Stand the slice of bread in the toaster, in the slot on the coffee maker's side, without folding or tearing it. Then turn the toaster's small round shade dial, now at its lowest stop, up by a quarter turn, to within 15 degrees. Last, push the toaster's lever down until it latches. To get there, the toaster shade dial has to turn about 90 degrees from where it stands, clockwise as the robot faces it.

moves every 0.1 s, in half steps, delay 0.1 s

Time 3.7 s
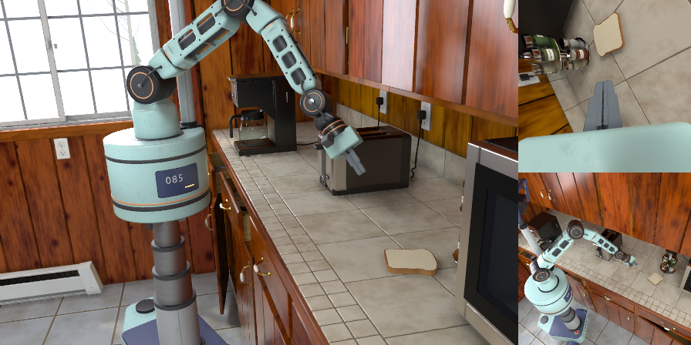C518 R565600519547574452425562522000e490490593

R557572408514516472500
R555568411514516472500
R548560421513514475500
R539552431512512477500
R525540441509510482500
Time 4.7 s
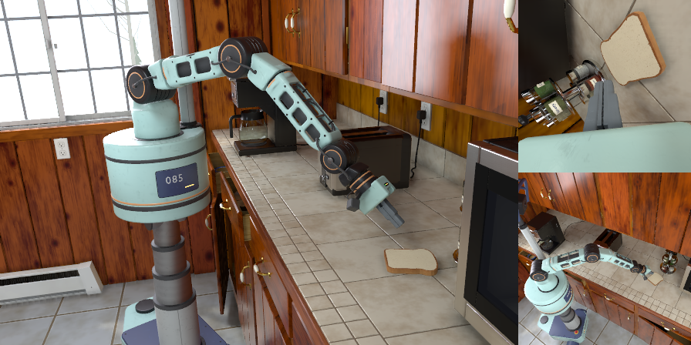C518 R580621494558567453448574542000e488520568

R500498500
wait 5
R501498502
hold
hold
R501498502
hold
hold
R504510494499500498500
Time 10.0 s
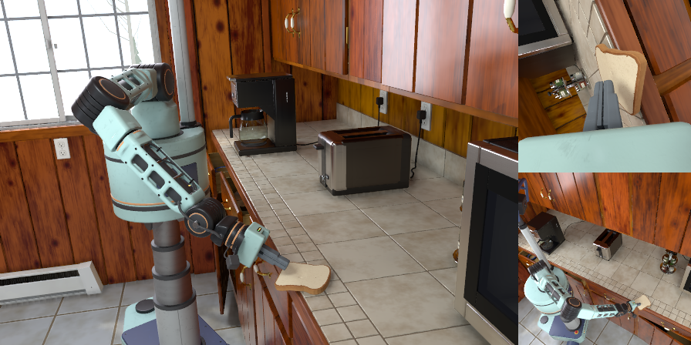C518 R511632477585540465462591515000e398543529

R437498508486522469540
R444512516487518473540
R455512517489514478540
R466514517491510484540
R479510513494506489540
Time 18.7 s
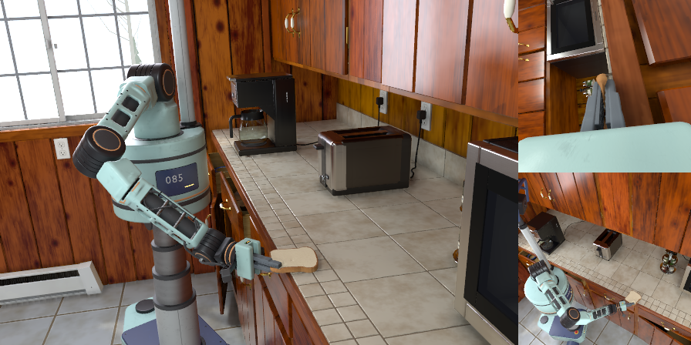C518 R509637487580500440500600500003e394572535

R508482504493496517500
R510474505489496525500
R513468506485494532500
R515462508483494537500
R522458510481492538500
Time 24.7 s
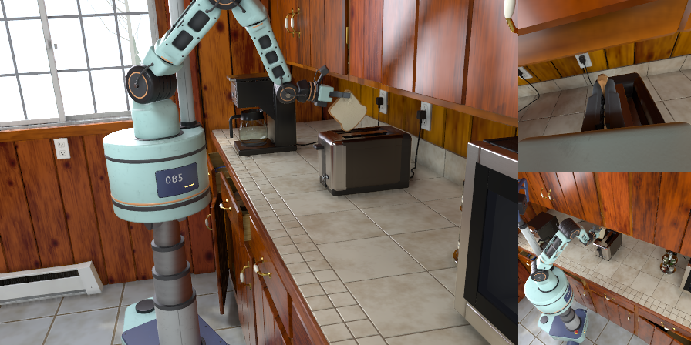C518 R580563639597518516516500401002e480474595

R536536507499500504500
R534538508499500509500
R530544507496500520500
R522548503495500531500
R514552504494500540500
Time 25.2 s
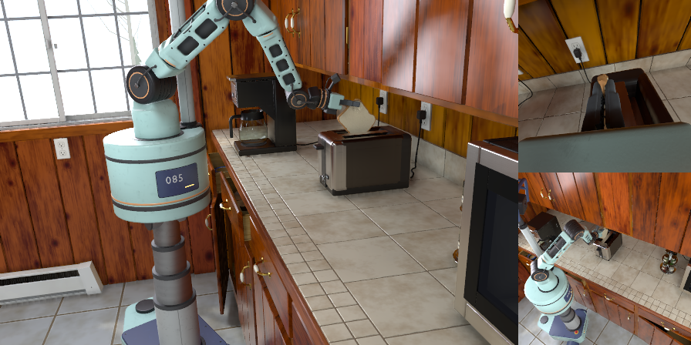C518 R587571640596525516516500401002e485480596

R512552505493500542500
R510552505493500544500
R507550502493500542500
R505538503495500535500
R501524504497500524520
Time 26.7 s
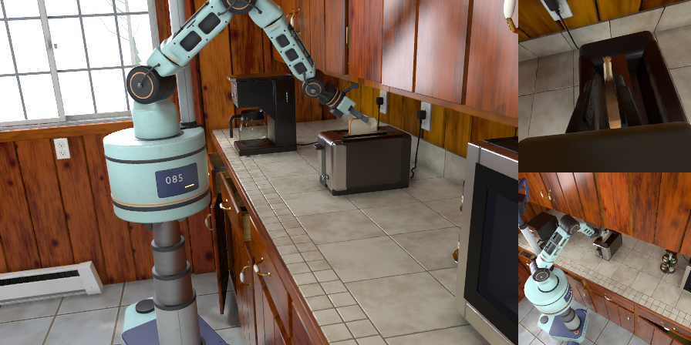C518 R590585641578561513516500401026e486476609

R493496498
R484494497
R467488496501500502500
R453484492499500504500
R436482489500500506500
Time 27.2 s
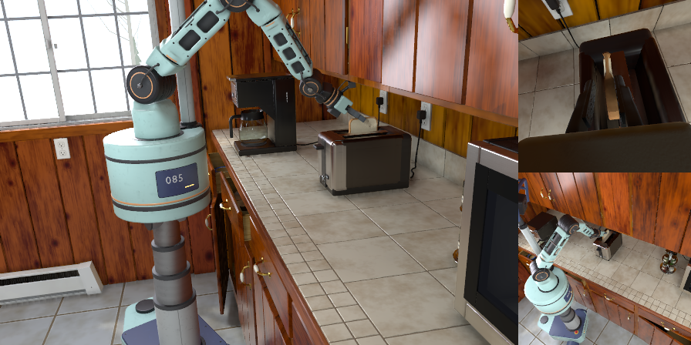C518 R587584640578561513516500401026e485475608

R422482485498500507500
R409488477
R400494471499500504500
R392504465499500504500
R387512461
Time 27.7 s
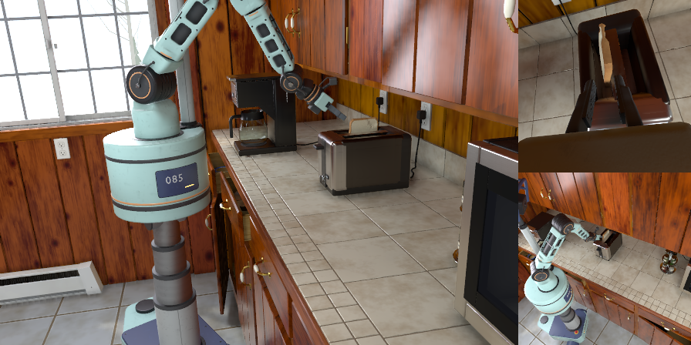C518 R566581635575565512516500401026e473464604

R384518460499500504500
R388522460
R400534465e476502453
R417552472500500500489
R441576479
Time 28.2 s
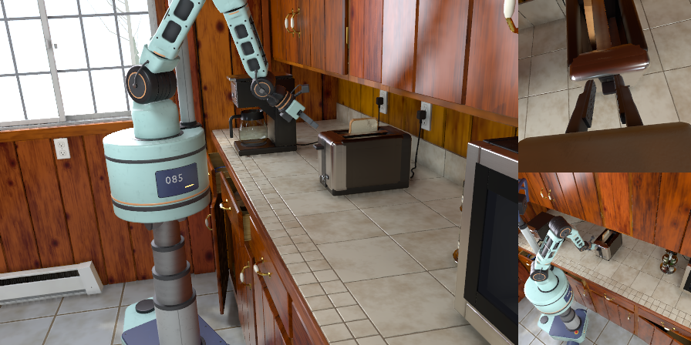C518 R542588626574566512516500401026e466462595

R462596487501500497500
R482606497501500496500
R496606501500500494500
R511602503
R519594500501500496500
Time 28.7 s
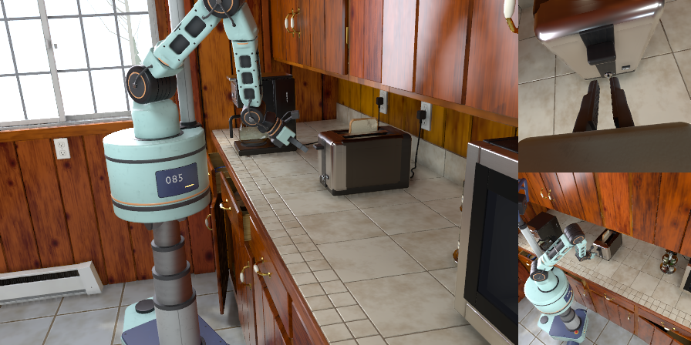C518 R538607625576564513516500401015e478478586

R524582503501500496500
R521568501
R518550503
R512532505499500498500
R506516504
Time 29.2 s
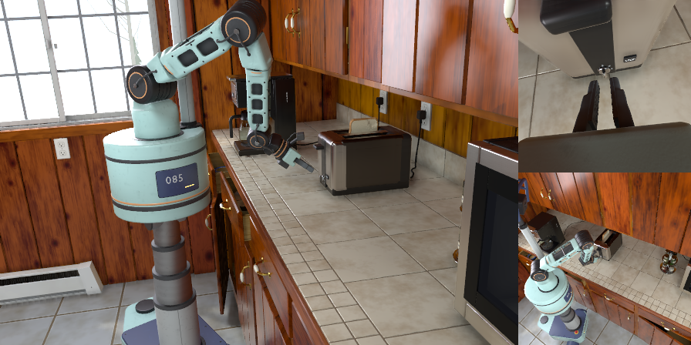C518 R543624626577562513516500401015e490499582

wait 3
R500500500
hold
R503502501
R504508501501500497500
R511516503502500493500
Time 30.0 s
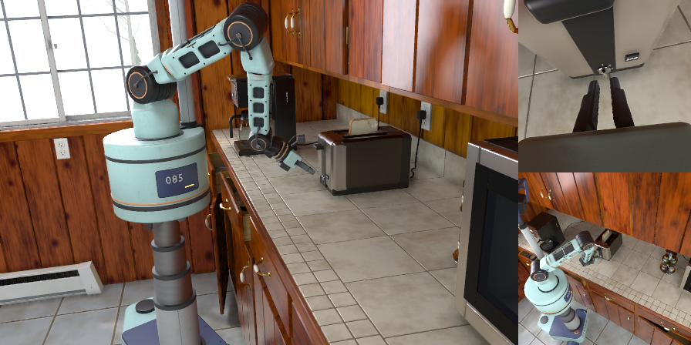C518 R544625626578562513516500401015e491501582

R518526503503500489500
R522530503502500487500
R523528505501500489500
R523520505
R522510503501500496500
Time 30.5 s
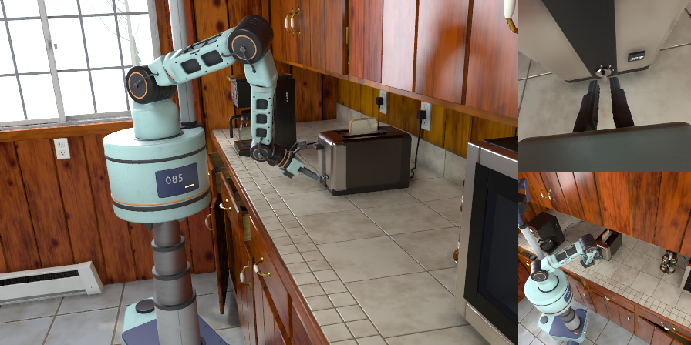C518 R547630626582556514516500401015e494510580

R518504503
R512502505
R508500504
hold
R505500503500500500500
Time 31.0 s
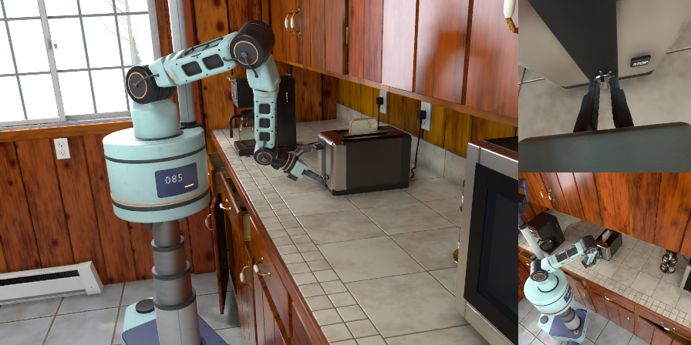C518 R550632627583554514516500401014e495513581

R505500503500500500485
hold
hold
hold
hold
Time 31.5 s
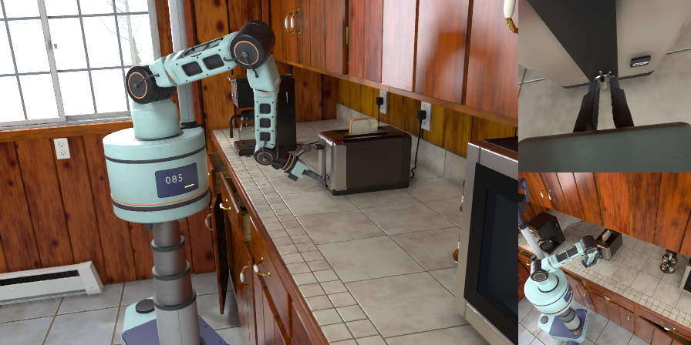C518 R551632627583554514517500401010e495513581

hold
hold
hold
R500500500506502500500
R501498502516502499500
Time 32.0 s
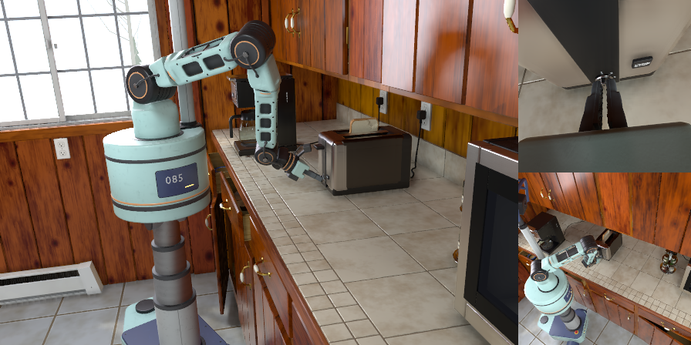C518 R551632627583554514516501401006e495513581

R501498504529502499500
R501498504539502498500e462540426
R501496504543502497500
R501496504545504496500
R501496504545506496500
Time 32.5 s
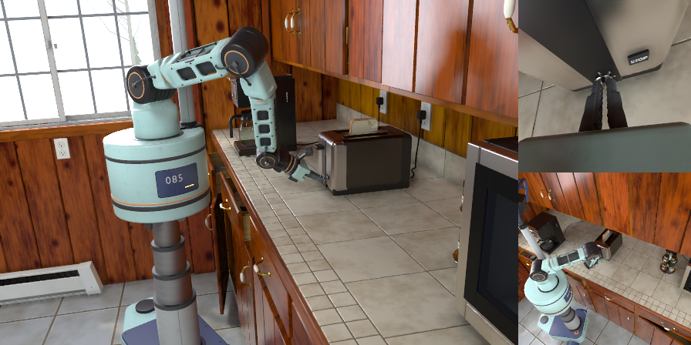C518 R551632628582550528516527405006e487519567

R503496503547506495500
R503496501547508497500
R503496501546508498500
R502494499544510499500
R502494499544512499500
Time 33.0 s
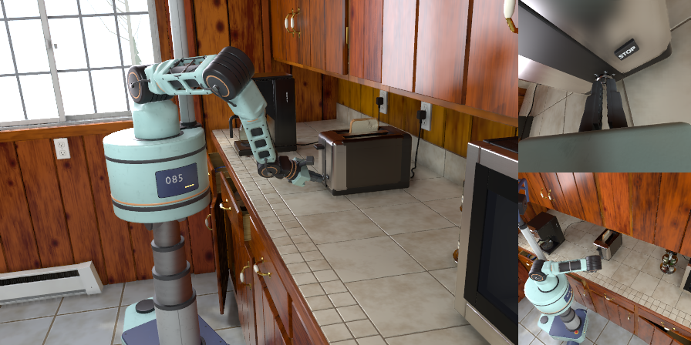C518 R551631629582540541512558419006e476532553

R502494499544514500500
R502494499547514502500
R503494497545516504500
R503494497545516504500
R502496499544516507500
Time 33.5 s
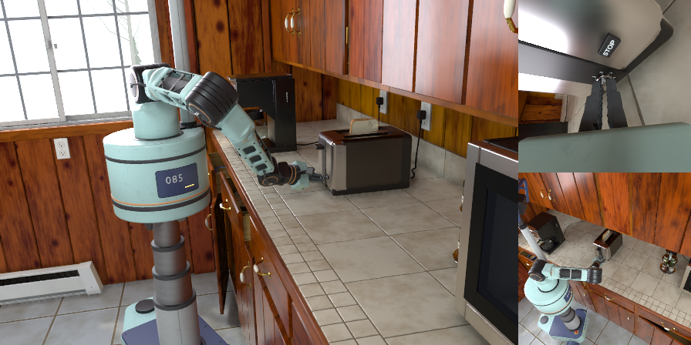C518 R551630630584530546505580440006e467544546

R503496495544518507500
R502496493543518509500
R502496493541520510500
R502496493540520512500
R502496493540520512500
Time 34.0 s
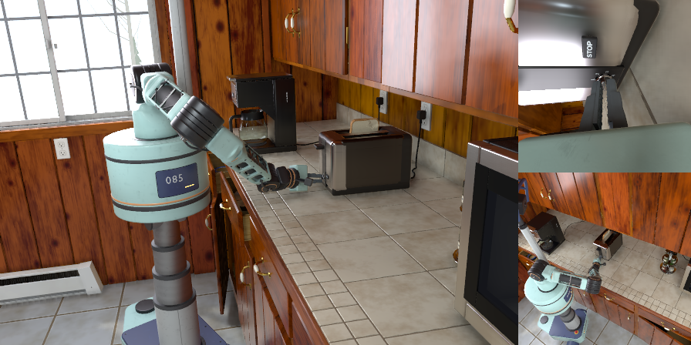C518 R552630630587520546493595471006e456560541

R501496496540520514500
R501496496539518517500
R499496498534516514500
R499496498525512513510
R497498499515508508509
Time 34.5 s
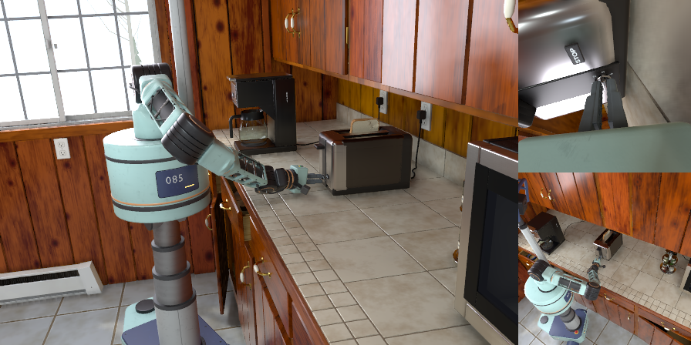C518 R552630629590516541483598499006e449569541

hold
hold
R497498497
hold
hold
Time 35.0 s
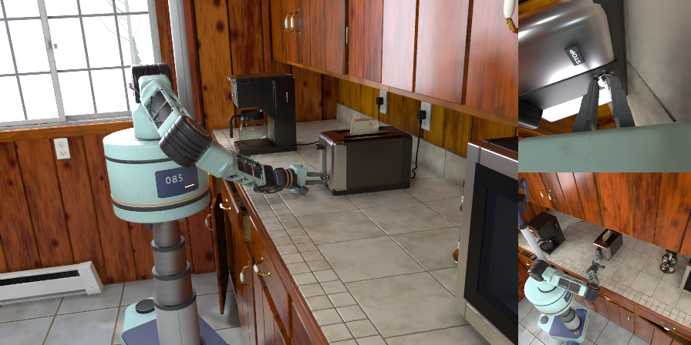C518 R552629629590517540481598502016e449569541

hold
hold
R499500503
hold
R500500500
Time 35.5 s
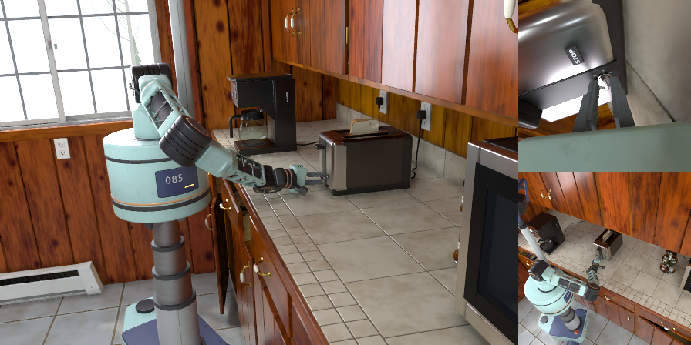C518 R551629629590517539481598502016e449569541

hold
hold
R492498501
R482496497
R467488496497502503500
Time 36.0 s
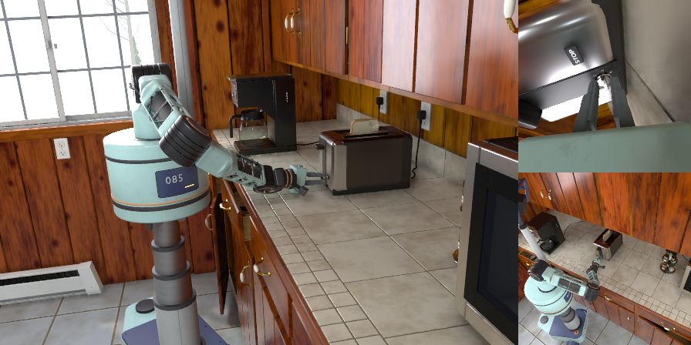C518 R550629629590517540480598502016e448569540

R455474491492504509484
R451452491487508517500
R455432489481510525500
R470412493479510528500
R488398495480510530500
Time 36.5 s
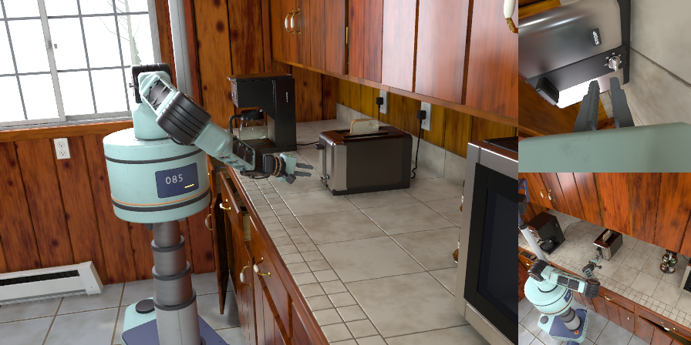C518 R542620626589530533470595495008e449554537

R509388501482508529500
R520388504484508528500
R535408510488506523500
R544436511492506515500
R545466509
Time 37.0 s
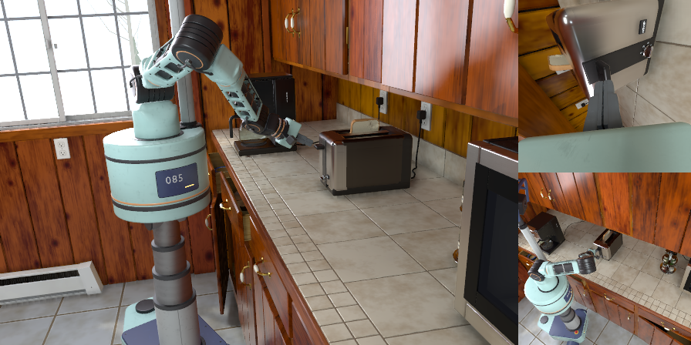C518 R546597627583552523450586486000e462504550

R539486504499502504500
R524496503501500502500
hold
hold
hold
